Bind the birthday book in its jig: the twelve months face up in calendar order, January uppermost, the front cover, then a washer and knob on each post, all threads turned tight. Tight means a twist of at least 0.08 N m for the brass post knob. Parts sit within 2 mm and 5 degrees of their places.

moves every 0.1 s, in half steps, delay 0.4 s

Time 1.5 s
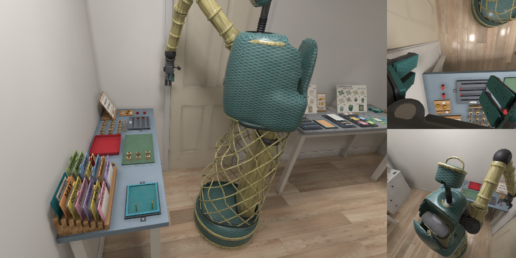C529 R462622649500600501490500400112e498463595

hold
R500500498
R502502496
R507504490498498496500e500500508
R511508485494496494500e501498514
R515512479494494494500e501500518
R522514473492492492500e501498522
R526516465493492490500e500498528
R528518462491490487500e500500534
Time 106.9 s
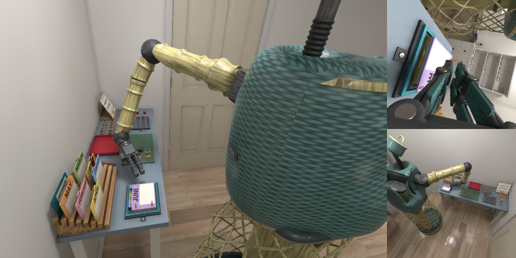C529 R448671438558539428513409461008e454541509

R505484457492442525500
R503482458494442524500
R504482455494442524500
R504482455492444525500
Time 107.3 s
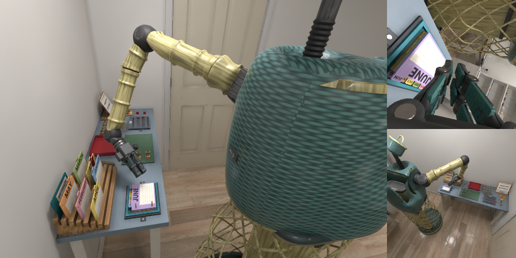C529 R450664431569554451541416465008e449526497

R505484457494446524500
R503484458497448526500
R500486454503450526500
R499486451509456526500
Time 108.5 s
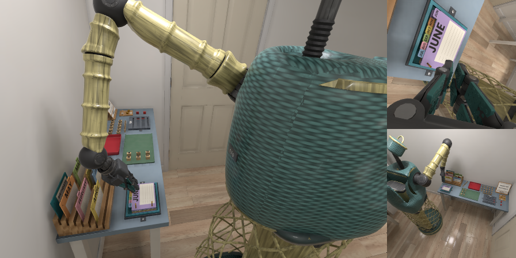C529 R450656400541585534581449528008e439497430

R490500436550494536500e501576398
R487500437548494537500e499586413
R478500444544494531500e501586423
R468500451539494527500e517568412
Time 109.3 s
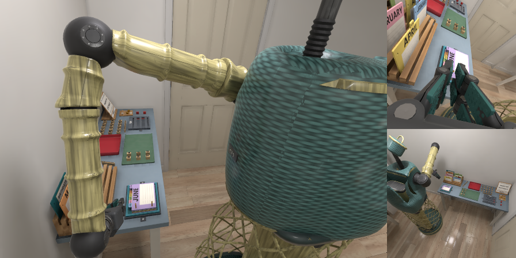C529 R444655372497550587597482514008e441518380

R413504495511494503500e501532487
R412506496511494501500e501532489
R411504494511492501500e498540492
R411504494511492501500
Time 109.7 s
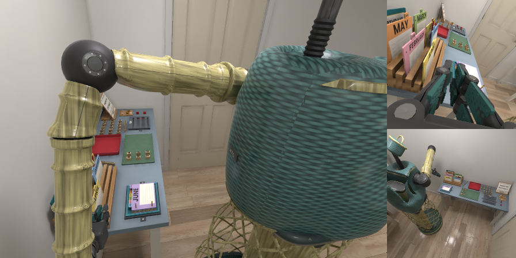C529 R431656365487532594598489517008e445528365

R414504497511492501500
R421504499509494502500
R437502499506494500500e497534497
R461502501504496499500e497520503
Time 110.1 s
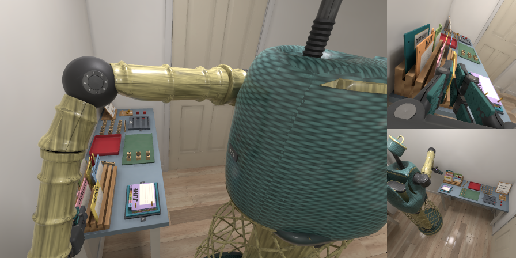C529 R412657363482524595597489521008e446536362

R480502503e499508502
Re499502502
hold
hold
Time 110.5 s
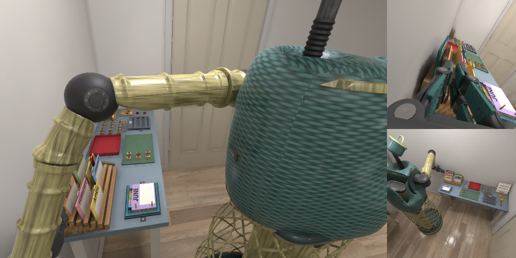C529 R397657362478518596596489524008e446545360

R500500500
hold
hold
R500500500
hold
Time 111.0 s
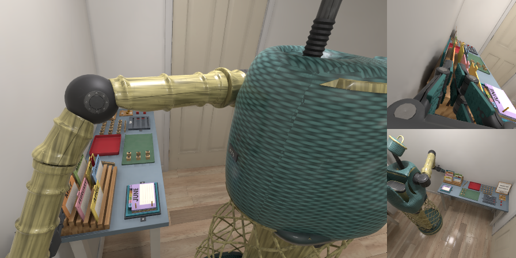C529 R395658362478518596596489525008e445546361

hold
R498502509
R495504518
R494504524502500499500
R495504528
R495504526
R494504522
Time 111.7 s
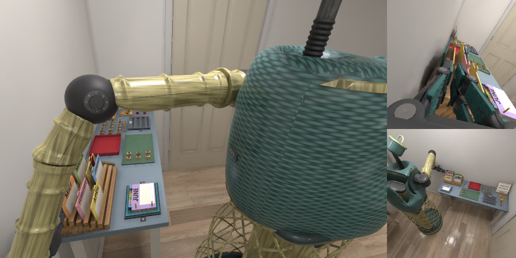C529 R395658363478518596596489525008e445546361

R496502516
R498502509e496500507
Re496502507
R501500502
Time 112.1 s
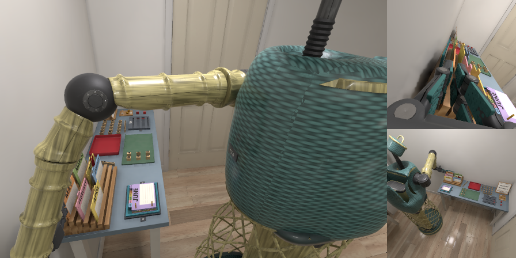C529 R394659369478517596596488524008e444546363

hold
R501498502500500500492
hold
R500500500
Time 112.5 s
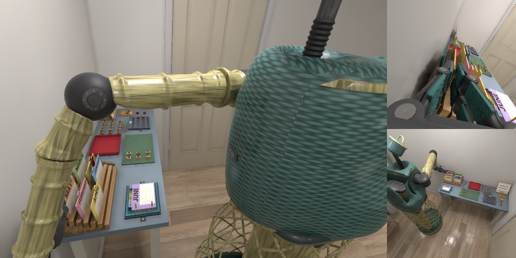C529 R393659371478517596596488524008e443546365

R501500498
hold
hold
R501494498500500500500
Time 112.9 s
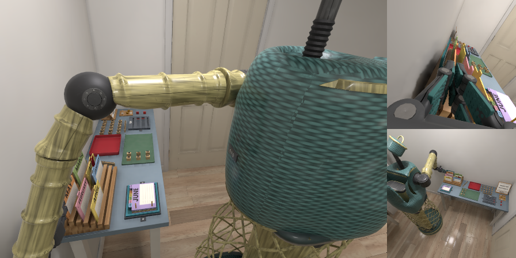C529 R393659371478517596596488525003e443546365

R502484499499500502500
R502468499499500504500
R502456499498500507500
R504444501497502511500e504446505
R509436502497502518500e506438507
R511426503496502522500e511430503
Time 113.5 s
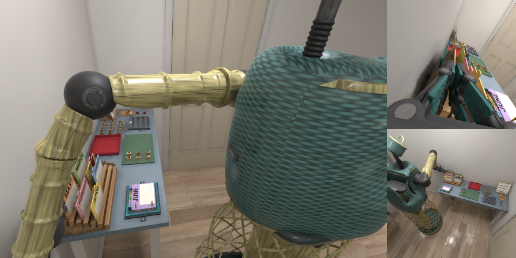C529 R393658371478517596596489525003e443544365

R511420503496504522500e517424501
R509414502496504516500e518422505
R509418502e517428510
R516442506502502493500e511448511
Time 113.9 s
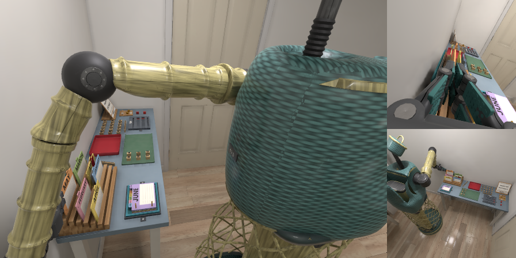C529 R394646371476518595597498525003e444532365

R528472511506500476500e502472514
R540506518510498456500e490498517
R552534523515498442500e481522520
R558548523515498436500e477534521
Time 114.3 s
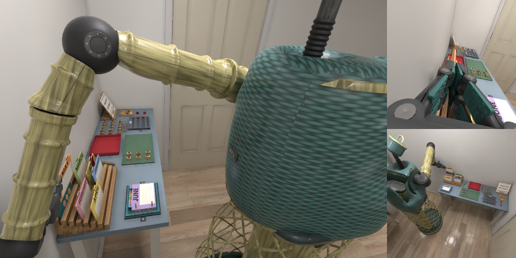C529 R396629372475518595597510523003e448515367

R559548525515498434500e477536521
R561548525513498434500e477540521
R561548525513498434500e477544521
R559548525515500434500e478550519
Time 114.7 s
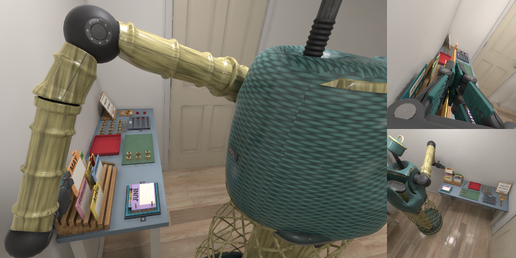C529 R405629375480518596595479524003e447513371

R559548525514500432500e480554516
R560548523513498434500
R561548525512498439500e499546482
R559552525512498447500e503548474
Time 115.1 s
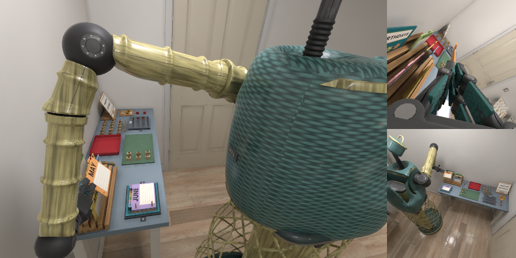C529 R418639381486516598572434521003e442522375

R556554522509500458500e496552493
R554560522506500469500e491560505
R552564523503500481500e494566500
R552564521502500485500e495564495
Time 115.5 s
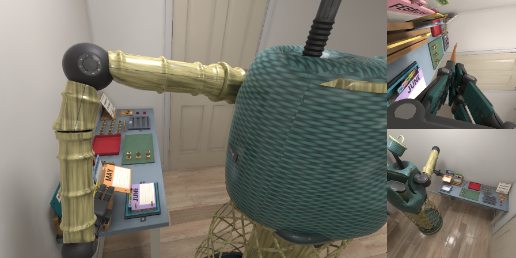C529 R431650386492511599531406513003e439533375

R550562517503500487500e499562496
R539556514502500491500e500558500
R524546510501500496500e499546504
R512532505e501534502
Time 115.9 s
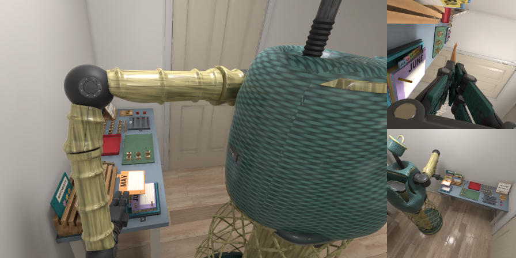C529 R443663391494507600506400508003e438546374

R504520501e503518495
R502508499e501506498
hold
hold
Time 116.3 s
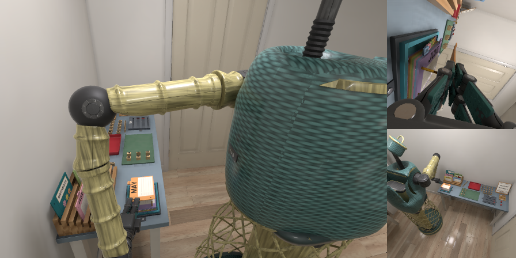C529 R451675394494506600499400506003e438558374

hold
R500502500
R500504500499500498500
R500506500
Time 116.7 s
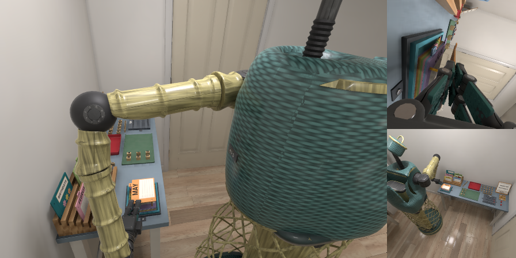C529 R452678394494506600499400506003e438561374

R500510500
R500512500
R500512500
R500510500
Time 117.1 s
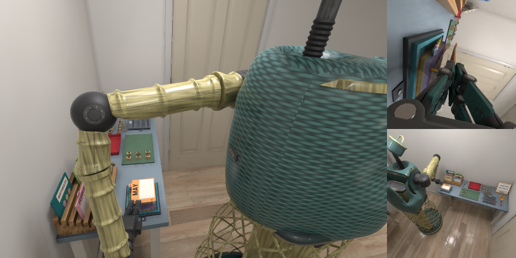C529 R452679395494506600498400506003e438561374

R501506502
hold
R502500499
hold
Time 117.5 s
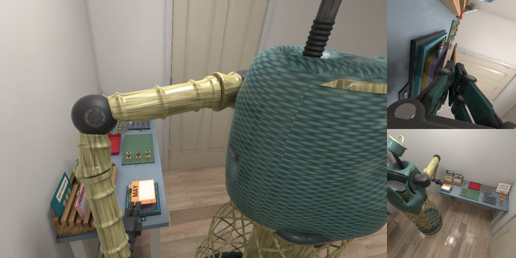C529 R452681395495507600498400506003e439564374

hold
R500506500
R500512500
R500512500
R500510500498500501510
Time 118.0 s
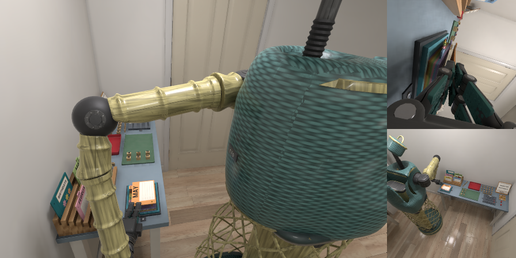C529 R452682395494507600498400507003e439564373

R500504500498500501503
R500498500500500500500
hold
hold
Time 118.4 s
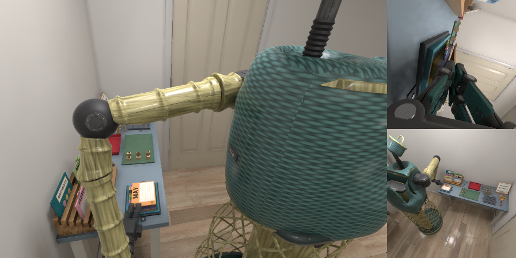C529 R452684395495506600498400506003e439566373

hold
hold
hold
hold
